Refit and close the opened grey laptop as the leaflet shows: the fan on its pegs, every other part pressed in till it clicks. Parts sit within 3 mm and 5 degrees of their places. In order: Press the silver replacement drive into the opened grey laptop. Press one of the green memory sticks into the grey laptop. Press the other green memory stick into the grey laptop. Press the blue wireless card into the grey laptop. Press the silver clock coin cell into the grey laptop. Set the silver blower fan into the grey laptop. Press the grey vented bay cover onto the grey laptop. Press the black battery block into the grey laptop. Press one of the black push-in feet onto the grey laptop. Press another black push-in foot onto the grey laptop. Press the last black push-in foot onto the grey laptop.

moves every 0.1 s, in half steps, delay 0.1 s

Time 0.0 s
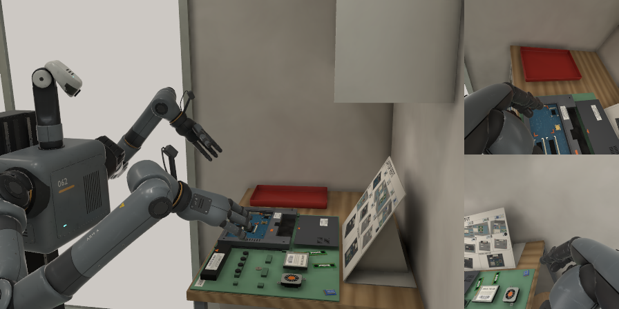C513 R494592506516562577595513470096t517487622i529606624m506607625r482607621e397615452 L482586656565563456481458411096t517513622i529394624m506393625r482393621e389606685

hold
R500496500 L500496500
R500484500e500484500 L500484500e500484500
R500468500e500466500 L500468500e498468499
R500454500e500456500 L500454500e500456500
R498446499e503450500 L498446499e505450504
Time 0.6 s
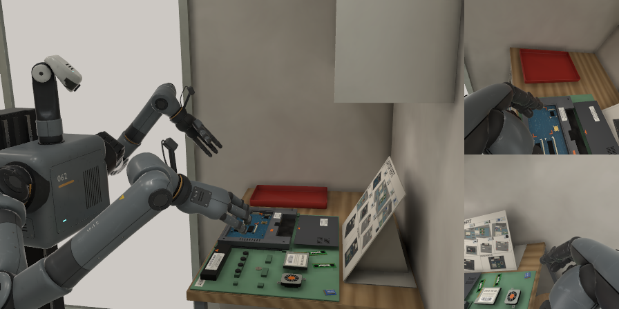C513 R494587506516562577595513470096t517487622i529606624m506607625r482607621e397612452 L482581656565562456481458411096t517513622i529394624m506393625r482393621e389603685

R500448500e503452500 L500448500e505450504
R500454500e501454498 L500454500e502454501
R500460500e500458500 L500460500e500460500
R500460500e500460500 L500460500e498460499
R500460500e500460500 L500458500e498458499
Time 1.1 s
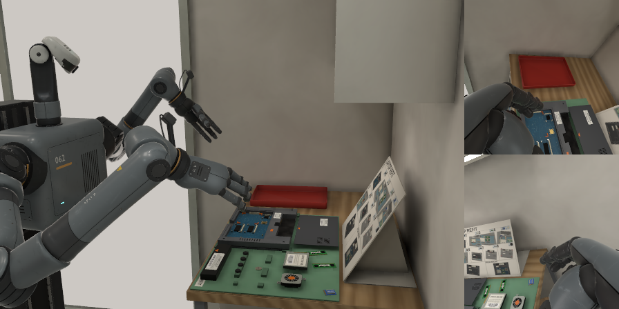C513 R494574506516562577595513470096t517487622i529606624m506607625r482607621e398599452 L482568656565562456481458411096t517513622i529394624m506393625r482393621e390590685

R500458500e500458500 L500458500e500458500
R500464500e497462500 L500464500e497462498
R500478500e494472501 L500478500e491474496
hold
hold
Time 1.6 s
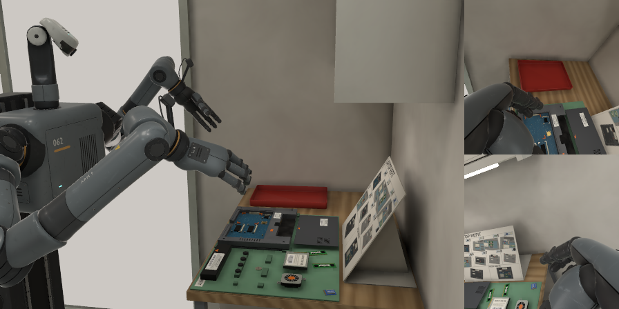C513 R494566506515562577595513470096t517487622i529606624m506607625r482607621e397589452 L482560656565563456481458411096t517513622i529394624m506393625r482393621e389580685

R500498500
L500498500
hold
B500500502
B498500510
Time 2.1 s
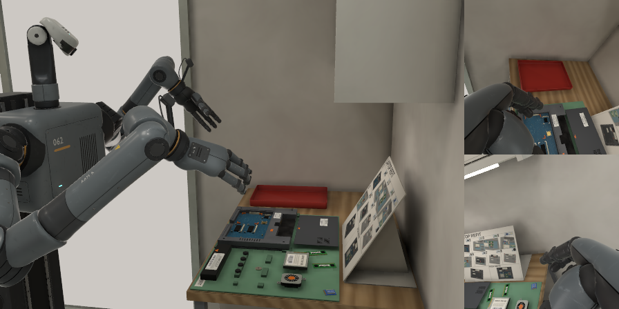C513 R494566506516562577595513470096t517487622i529606624m506607625r482607621e397589452 L482560656565563456481458411096t517513622i529394624m506393625r482393621e388580685

B495500523
L498498503 B493500538
R498498506 B490500551
L496500505 B488499561
B487499568
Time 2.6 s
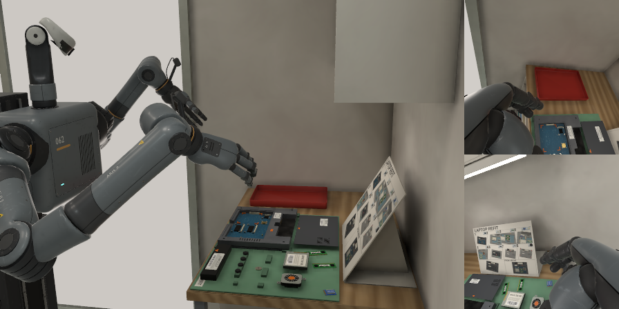C513 R497566520508562578597513480096t517487622i529606624m506607625r482607621e406589456 L471560667569563463490458410096t517513622i529394624m506393625r482393621e374580687

R499498502 L497500500 B486499573
B485499575
B485499576
L497498500 B485499574
B486499570
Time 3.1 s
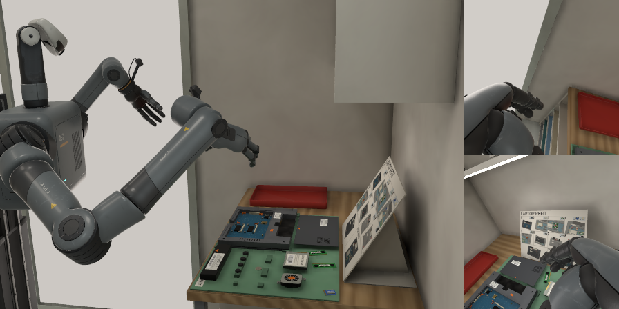C513 R498566562485562577599513509096t517487622i529606624m506607625r482607621e427589472 L429560695577563485517458411096t517513622i529394624m506393625r482393621e335580686

B488499562
B490499552
R502500497 L504500498 B492499540
B494500527
R501500496 L504500498 B497500513
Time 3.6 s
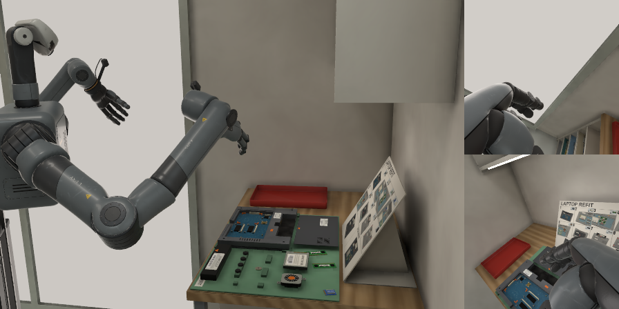C513 R491566589470562572595513529096t517487622i529606624m506607625r482607621e441589489 L397560706578562500534458416096t517513622i529394623m506393625r482393621e305580677

L505500496 B501500507
R502502497 B506500513
L504500501 B512500527
R504502505 L502500504 B519501542
B524501554
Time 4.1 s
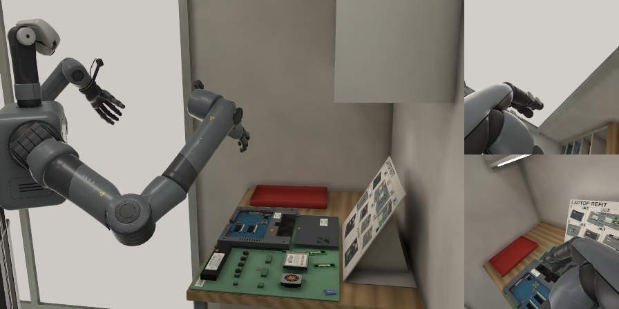C513 R493566598465562571593513534096t517487622i529606624m506607625r482607621e447589494 L392559709578562505539458418096t517513622i529394623m506393625r482393621e301580675

L499502504 B528501563
R500500503 B531502569
B534502575
L499500502 B535503577
B535503577
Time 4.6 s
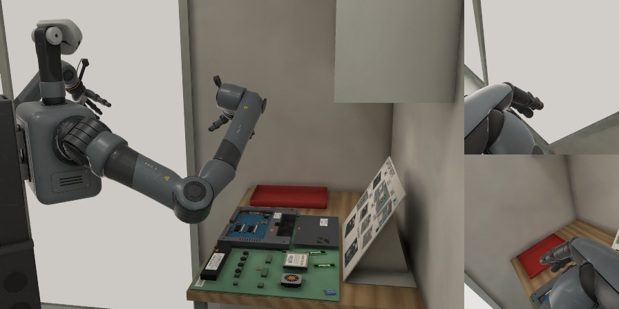C513 R497566633451562561583513554096t517487622i529606624m506607625r482607621e477589524 L374560719575562522556458429096t517513622i529394623m506393625r482393621e292580666

B534502574
B531502567
B527502559
B523501551
L500498497 B518501536
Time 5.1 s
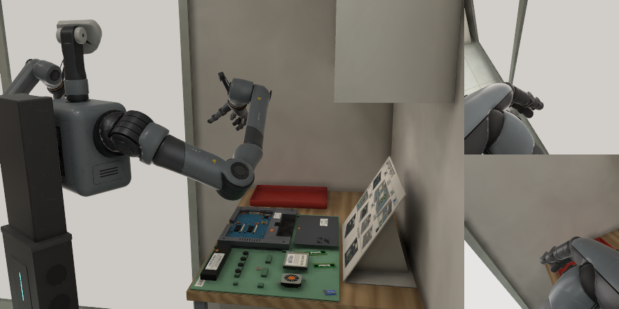C513 R490566679435562545565513575096t517487622i529606623m506607625r482607621e501589565 L348560727566563542574458447096t517513622i529394623m506393625r482393621e285580653

B512501524
R501498496 B506500511
R502498494 L502498497
L501498496
hold
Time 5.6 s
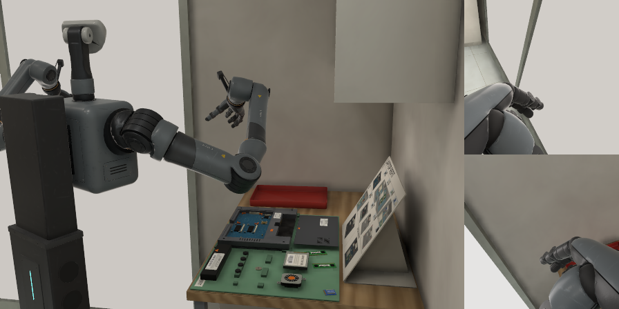C513 R488566689433562541560513579096t517487622i529606623m506607625r482607621e506589579 L343560728563563546577458452096t517513622i529394623m506393625r482393621e284580650

hold
L500502503
hold
hold
hold
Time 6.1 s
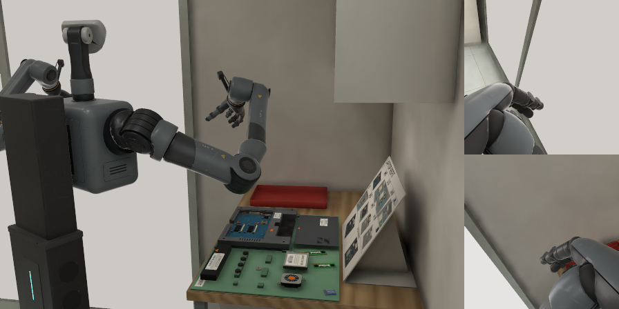C513 R488566688433562541560513579096t517487622i529606623m506607625r482607621e506589578 L343560728563563546577458452096t517513622i529394623m506393625r482393621e284580650

hold
Rr500495501
Rr502473499
Rr505441478
Rr504442453
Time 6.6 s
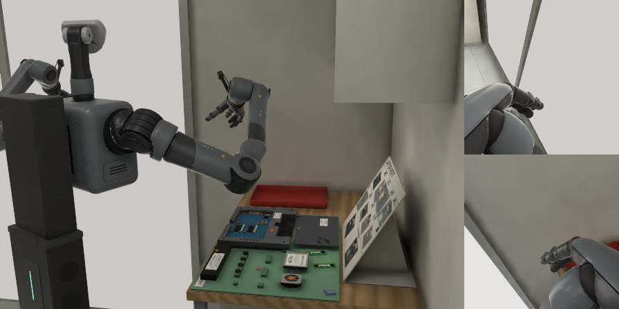C513 R488566688433562541560513579096t517487622i529606623m506607625r484588622e506589579 L343560728563563546577458452096t517513622i529394623m506393625r482393621e284580650

Rr502466449
hold
Rr500499491
Rr500500497
hold
R498498499500500503500
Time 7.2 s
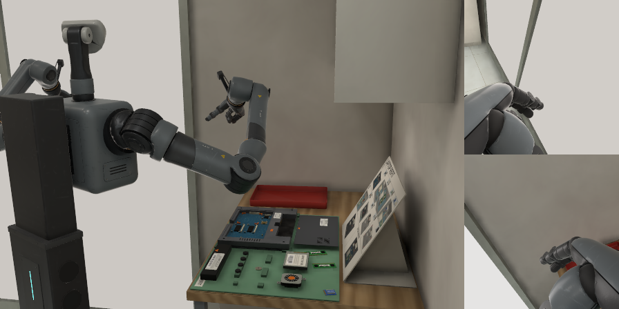C513 R488566688433562541560513579096t517487622i529606624m506607625r487540569e506589579 L343560728563563546577458452096t517513622i529394623m506393625r482393621e284580650

R492496497502502511500
R487494498502502521500e499504492
R481490496501502528500e500502487
R479484492503504537500e496506485
R476478489502506548500e494512481
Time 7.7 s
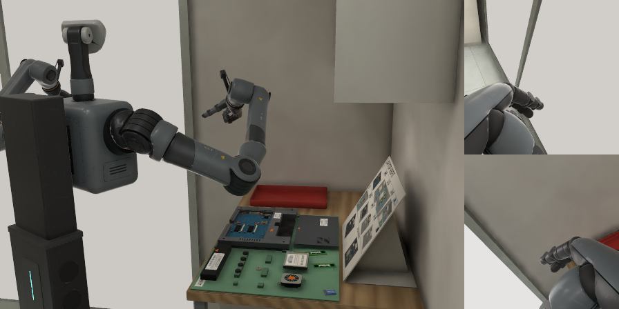C513 R485564688426552542559521578096t517487622i529606623m506607625r487540567e505589577 L343560728563563546577458452096t517513622i529394623m506393625r482393621e284580650

R477474488500506557500e494512481
R478468486498506566500e492514477
R483462483496506576500e490516473
R493458480491508586500e490516470
R505458479487508595500e488518466
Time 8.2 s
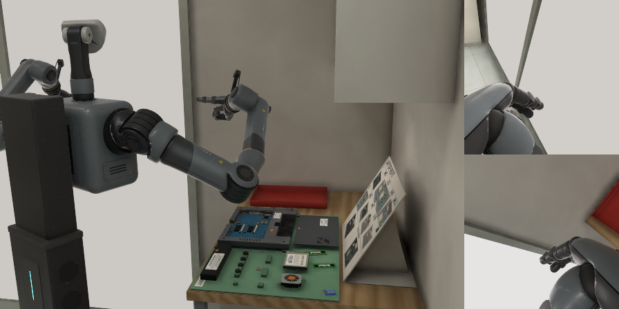C513 R478553684412499548539555574096t517487622i529606623m506607625r487540567e504593571 L343560728563563546577458452096t517513622i529394623m506393625r482393621e284580650

R517458480485506604500e486518465
R531460478481506613500e484518461
R548468478476504619500e483516460
R564480480472500626500e481514459
R579498484468498633500e479514457
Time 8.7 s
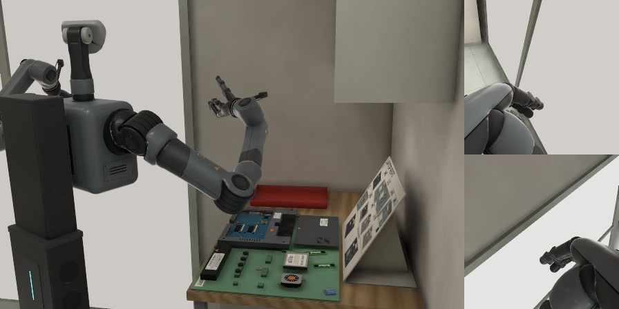C513 R488540679453435560471575559096t517487622i529606623m506607625r487540567e500597561 L343560728563562546577458452096t517513622i529394623m506393625r482393621e284580650

R594518485465498641500e477514453
R603542485465498648500e474512451
R607568482465500651500e472510450
R607592480465504651500
R603612472467510649500
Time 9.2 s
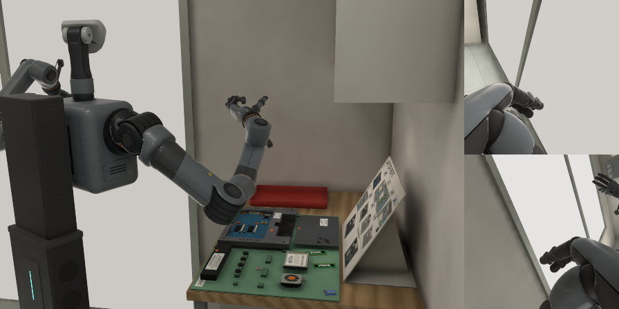C513 R517551675539457581410499543096t517487622i529606623m506607625r487540567e494599548 L343560728563562546577458452096t517513622i529394623m506393625r482393621e284580650

R598628458467520645500
R590638442469532636500
R579638424472544626500
R567630410475552611500e469488447
R555620399477558598500e472480450
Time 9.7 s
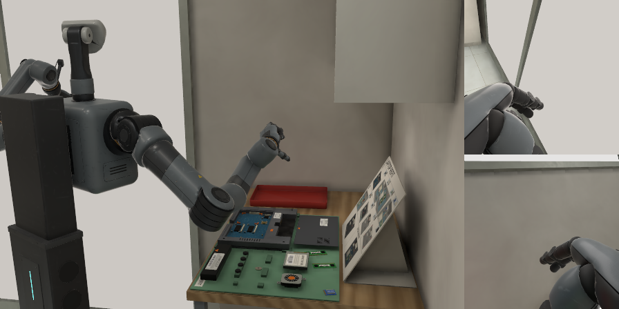C513 R542589660557550566479431570096t517487622i529606623m506607625r487540567e487597533 L343560728563562546577458452096t517513622i529394623m506393625r482393621e284580650

R545606392481564586500e474478454
R534592386483566577500e477476458
R524580383484568565500e480474460
R512568382486568556500e482472464
R506558385487568548500e483474470
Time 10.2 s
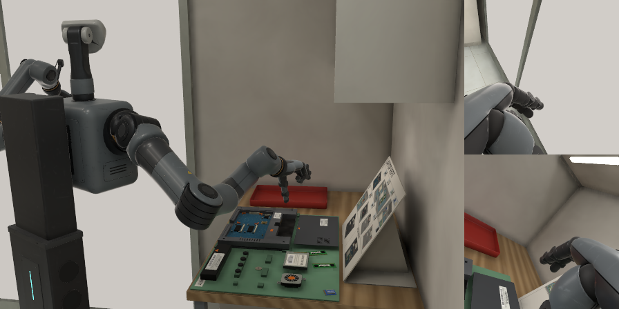C513 R550617630530591529565459563096t517487622i529606623m506607625r487540567e480591521 L343560728563563546577458452096t517513622i529394623m506393625r482393621e284580650

R499546390487566540500e485474474
R496538398488562533500e489474477
R490530406488558526500e493472480
R489522414489554519500e493476482
R487514423489548514500e492482487
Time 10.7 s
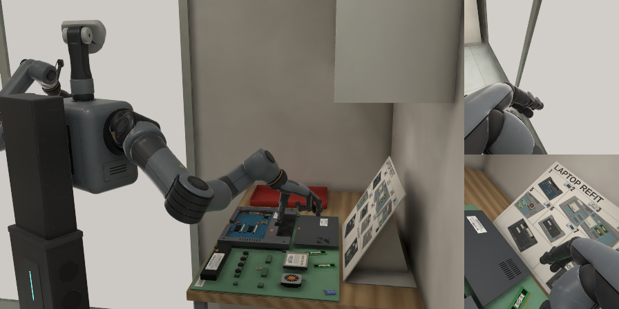C513 R548629602508599510598491516096t517487622i529606623m506607625r487540567e476585513 L343560728563563546577458452096t517513622i529394623m506393625r482393621e284580650

R487510433489540512500e496482489
R489506444490534507500e499482492
R492504457491526506500e499488494
R494500468495520504500e498490496
R495498479496512502500
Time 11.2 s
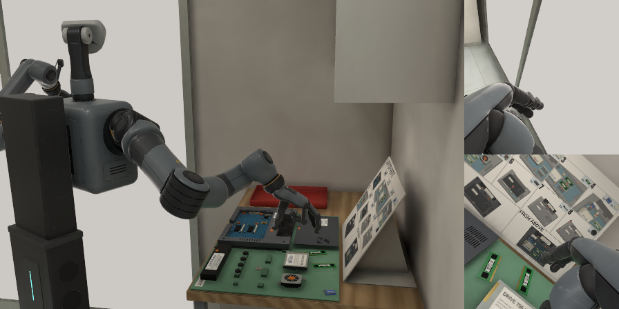C513 R545631586500600501599500484096t517487622i529606623m506607625r487540567e474580510 L343560728563562546577458452096t517513622i529394623m506393625r482393621e284580650

R497500490497506500500
hold
hold
hold
R500528500t500505502i499495501m500494500
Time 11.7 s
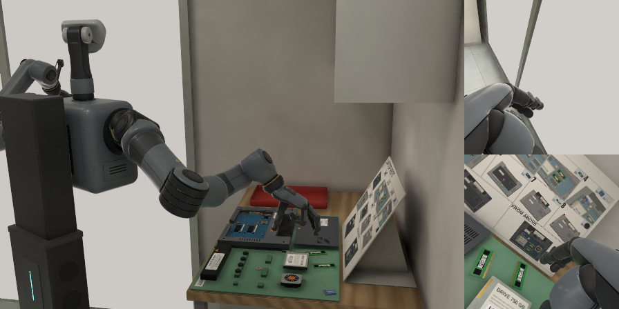C513 R544631584500600500598500480096t517487622i529606623m506607625r487540567e474580510 L343560728563563546577458452096t517513622i529394623m506393625r482393621e284580650

R500558500t500511502i499489501m500489500
R501570498t500507502i500497501m500497501r500500499e502514507
R501564498500498500500t500524503i499489502m500488500r500500497e502512507
R500540500t500503500i500497500m500496500r500500499
R499514502500500500500t500513501i500493501m500493500
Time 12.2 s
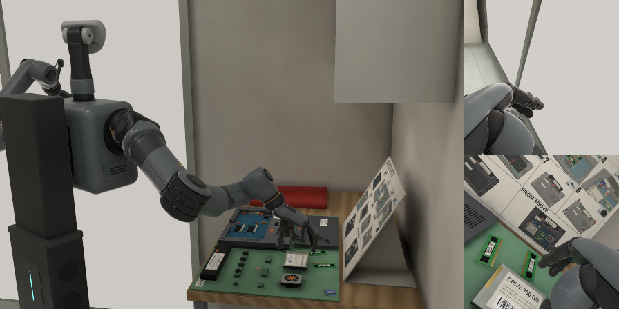C513 R545646584500600499598500481074t517504626i528595626m506595625r487540565e474583511 L343560728563563546577458452096t517513622i529394623m506393625r482393621e284580650

Rt500490498i501505499m500502500r500500502
Rt500501500i500500499m500497500r500500501
R500500500t500492498i500503498m500502499
R503504502t500504500i500499500m500497499
R506510505503500500500t500495499i500501500m500503500
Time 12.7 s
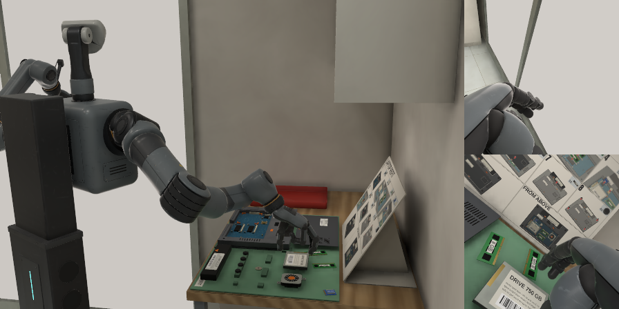C513 R545646584500600500598500480074t517503625i528594625m506593625r487540566e474583511 L343560728563562546577458452096t517513622i529394623m506393625r482393621e284580650

R506520505
R503530502
R500532503502500501500
R500528500
R498522499
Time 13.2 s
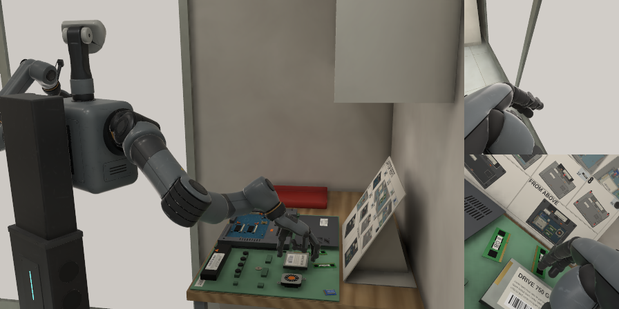C513 R546653585499600501598501480081t517498624i528595625m506595625r487540566e474586513 L343560728563563546577458452096t517513622i529394623m506393625r482393621e284580650

R500516500
R500508500
R500502500
hold
Rt500502500i500498500m500498500
Rt500508500i499492500m500492500
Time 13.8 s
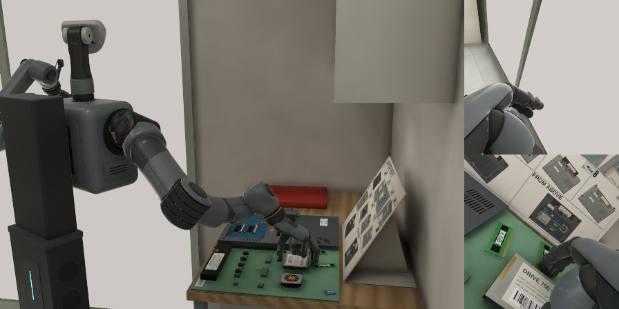C513 R546656585499600501598501480081t517498624i528595625m506595625r487540566e474588514 L343560728563563546577458452096t517513622i529394623m506393625r482393621e284580650

Rt500506500i500497500m500497500
Rt500505500i500498500m500498500
Rt500501500i500499500m500498500
Rt500504500i500496500m500495500
Rt500499500
Rt500501500i500501500m500499500
Rt500509500i500498500m500497499r500500499
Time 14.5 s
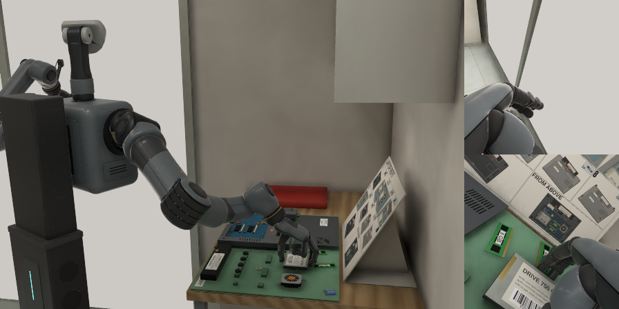C513 R546656585499600501598501480068t517504624i527588625m506588625r487540566e474588514 L343560728563563546577458452096t517513622i529394623m506393625r482393621e284580650

Rt501517500i500494500m500494499r500500497
Rt501520499i499491500m500492499
Rt501518499m500491499r500500497
Rt501519499i499490500m500490499r500500497
Rr500500497
Rr500500497
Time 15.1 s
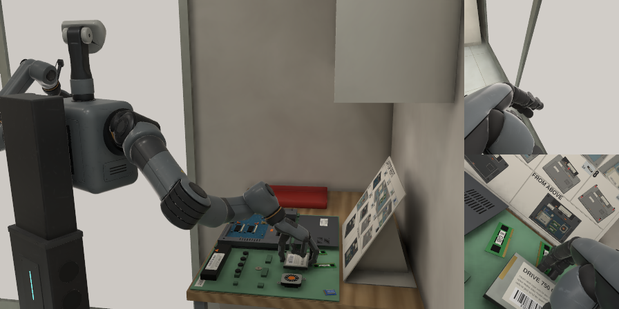C513 R546656585499600501598501480065t517507624i527588625m506588625r487540562e474588514 L343560728563563546577458452096t517513622i529394623m506393625r482393621e284580650

R500498500
R500492500m500490499r500501497
R499482502e505488496
R497474508e507486498
R493468520501500496500r500501499e506494502
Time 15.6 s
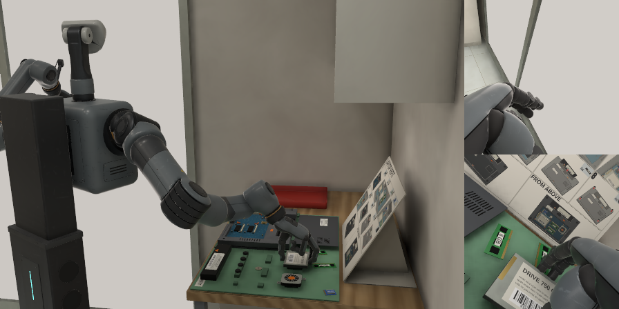C513 R546654585499600501598501480065t517507624i527588625m506588625r487541558e474587513 L343560728563563546577458452096t517513622i529394623m506393625r482393621e284580650

R484468545503500490500e509510512
R472472569503500482500e513524522
R463478587509500474500e511540533
R459482599514500468500e507552540
R458488603517498470500e506558549
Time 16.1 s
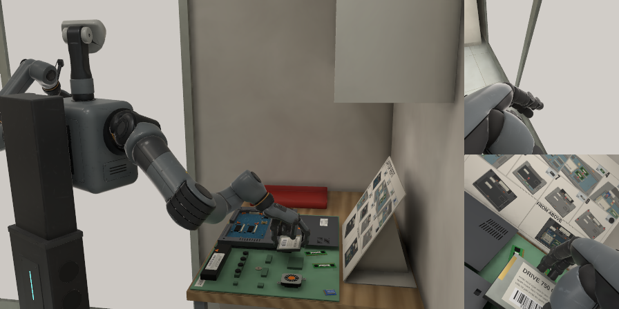C513 R540646599512599505597489480065t517507624i527588625m506588625r487542557e476591517 L343560728563563546577458452096t517513622i529394623m506393625r482393621e284580650

R458492603519498474500e504558555
R458496603519498484500e504556562
R458496603518498493500e506554569
R461498603510498503500e509552582
R464500605503498512500e513546594
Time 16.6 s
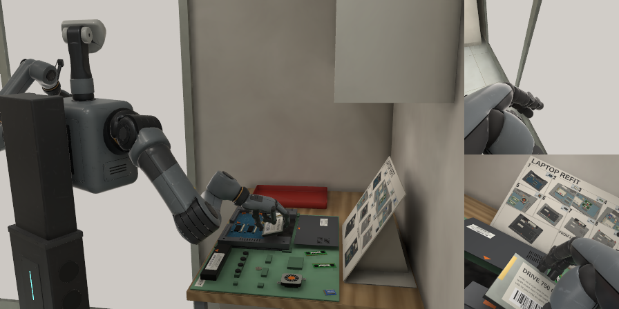C513 R531644625531593519594474478065t517507624i527588625m506588625r487542557e478606534 L343560728563563546577458452096t517513622i529394623m506393625r482393621e284580650

R466502607496498522500e515540611
R466504607489498529500e516530623
R466506607481498529500e514520635
R466508607477498528500e508506640
R468510593479498522500e501498623
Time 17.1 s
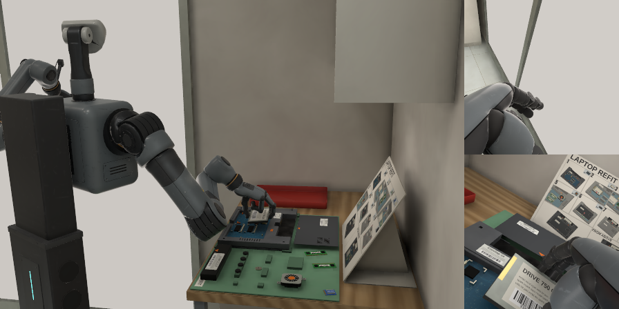C513 R520645656513598514597490479065t517507624i527588625m506588625r487542557e482616565 L343560728563563546577458452096t517513622i529394623m506393625r482393621e284580650

R472512574484498515500e496492596
R482518549491500508500e495494561
R490518527496500505500 L501498498
R497512510
hold
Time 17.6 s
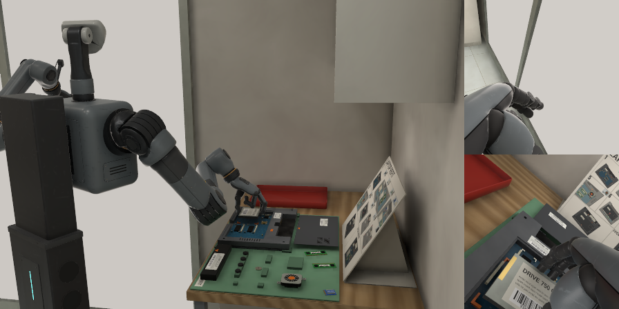C513 R514650673500600501598500480065t517507624i527588625m506588625r487542557e481615588 L343560728563563546577458452096t517513622i529394623m506393625r482393621e284580650

R500500500
hold
R500500500 L498500499
R498506499503500500500
R500510497504502498500
R500510497
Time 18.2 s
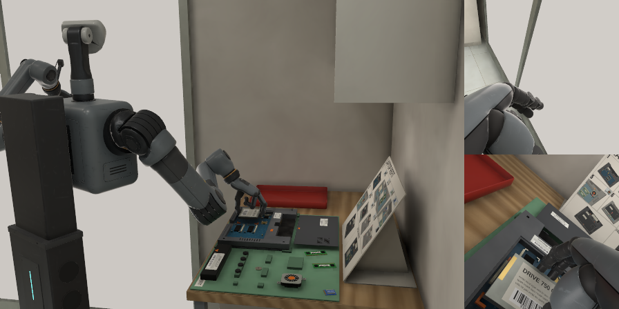C513 R514650673500600501598501480065t517507624i527588625m506588625r487542557e481615588 L343560728563562546577458452096t517513622i529394623m506393625r482393621e284580650

R501508498
R500508500
R500506500
R500504500
R500506500t502514499i499493500m500492499r500501499
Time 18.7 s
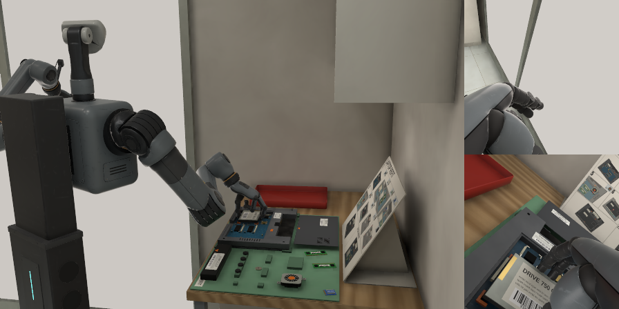C513 R514653673501600503598500479065t517507624i527588625m506588625r487542557e480616587 L343560728563563546577458452096t517513622i529394623m506393625r482393621e284580650

Rt501505500i500498500m500497500r500501500
R503506500t500499500i500501500m500501500r500499500
Ri500501500m500502500r500499501
R504504498t500499500i500502500m500502500
Rt500498500i500503500m500503500
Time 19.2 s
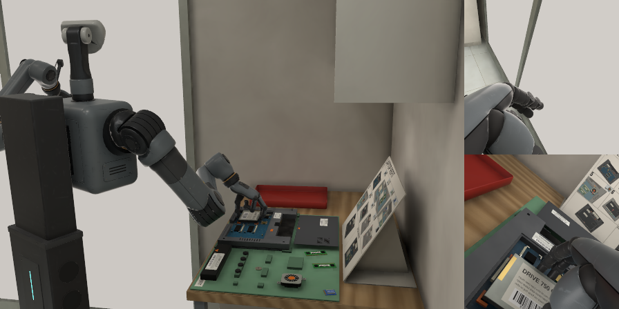C513 R514653673501600503598499479068t517505624i527588625m506589625r487542557e480616587 L343560728563562546577458452096t517513622i529394623m506393625r482393621e284580650

R501500498t500498500i500504500
R501490498t500498500i500504500
R496480502500500503500t499498500i500503500
R473478513501500508500i500501500r500499502
R452486522501500516500t500499500i500499500r500499505
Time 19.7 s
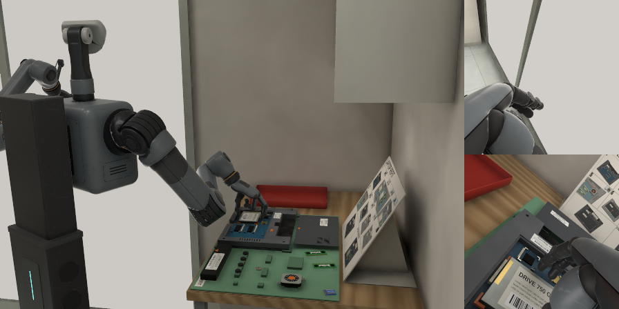C513 R514651673500600503598500479074t517502624i528593625m506592625r487542557e480616587 L343560728563563546577458452096t517513622i529394623m506393625r482393621e284580650

R450496520499500514500i500499500r500498506
R462506514500500510500r500499506
R480514507r500500504
R496518502
R500522500r500500501
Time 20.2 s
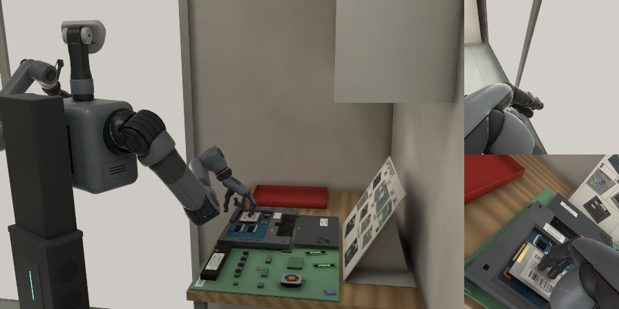C513 R503651677491600504597510479074t517501624i528592625m506592624r487540565e476617591 L343560728563562546577458452096t517513622i529394623m506393625r482393621e284580650

R500528500m500501501r500500501
R500532500499498504500
R500536500
R500534500i500501500m500502502e502502494
R500532500
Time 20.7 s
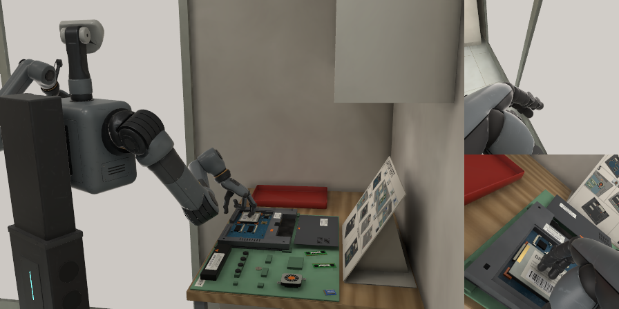C513 R503652677494600504598507480074t517501624i528592625m506591623r487540566e476617591 L342560728563562546577458452096t517513622i529394623m506393625r482393621e284580650

R501522498
R501510498
R503488500m500502502
R501470498m500502502
R501472498
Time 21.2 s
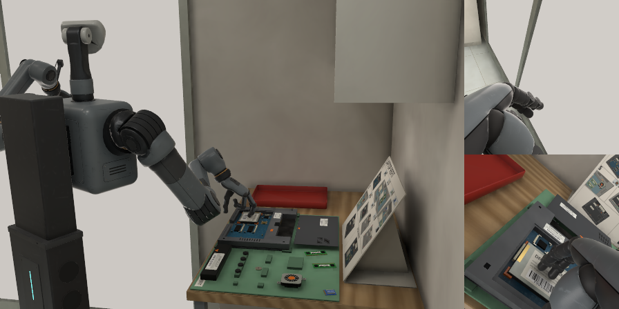C513 R503651677492600503598508480075t517501624i528593625m506593625r487540566e477617592 L343560728563563546577458452096t517513622i529394623m506393625r482393621e284580650

R501486498m500499499
hold
Rm500499499
hold
hold
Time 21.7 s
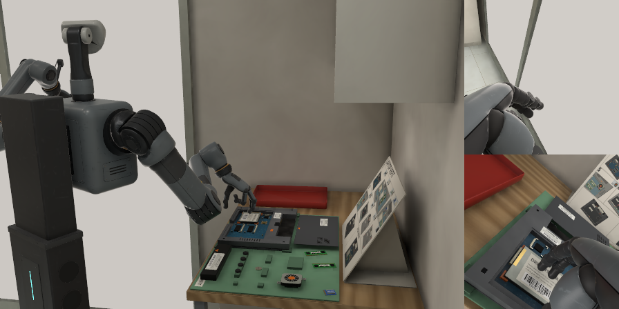C513 R503647677490599504597510480075t517501624i528593625m506593625r487540567e477616592 L343560728563562546577458452096t517513622i529394623m506393625r482393621e284580650

Rt500499500m500499500
Rt500496500i500504501m500486497
Rt500492499i501508500m500468484
Rt500489499i501510499m500456463
Rt501490498i501508498m500469459
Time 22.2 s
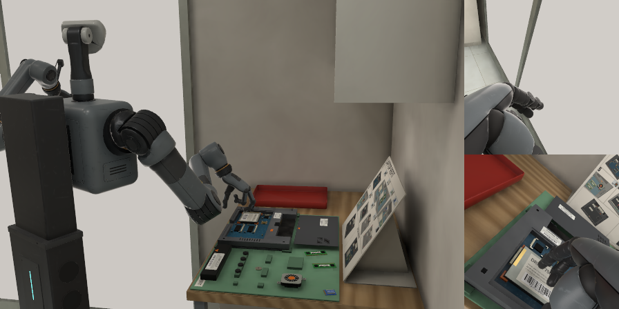C513 R503647677490599504597510480071t517496623i528599625m506568614r487540566e477616592 L343560728563563546577458452096t517513622i529394623m506393625r482393621e284580650

Rm500485472
Rt500498499
R499500502m500498493
hold
Rm500500497
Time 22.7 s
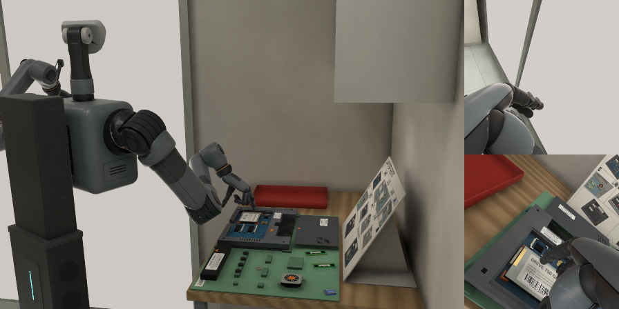C513 R503647677490599504597510480071t517487622i529605623m506544577r487540566e477616592 L343560728563562546577458452096t517513622i529394623m506393625r482393621e284580650

R500496500
R500482500
R500468500
R500460500
R500464500
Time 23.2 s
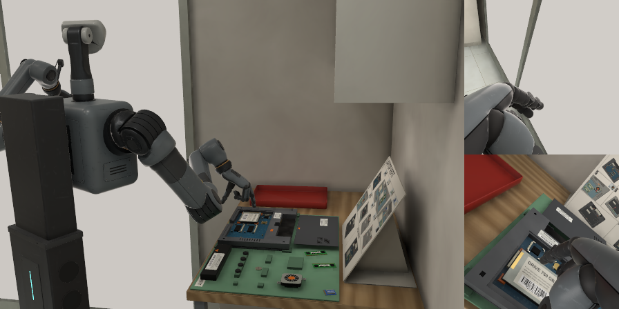C513 R503642677490599504597510480071t517487622i529605623m506544575r487540567e478616593 L343560728563563546577458452096t517513622i529394623m506393625r482393621e284580650

R501480498
R500494500
hold
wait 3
R501500498499500502500
R508504493498498503500
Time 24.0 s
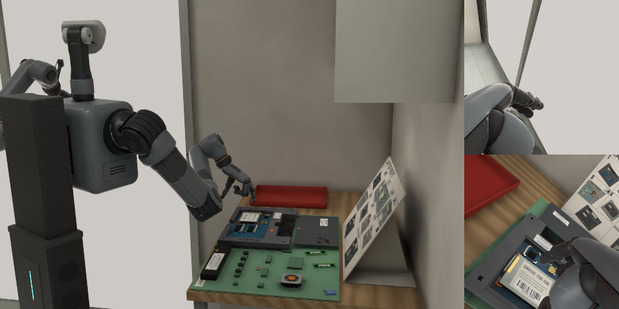C513 R503639678490599504597510480071t517487622i529605623m506544575r487540567e478615594 L343560728563562546577458452096t517513622i529394623m506393625r482393621e284580650

R518508486495494506500
R529514477492490511500
R541518468491486516500
R550520460491482518500e513500470
R560520450492478521500e512500467
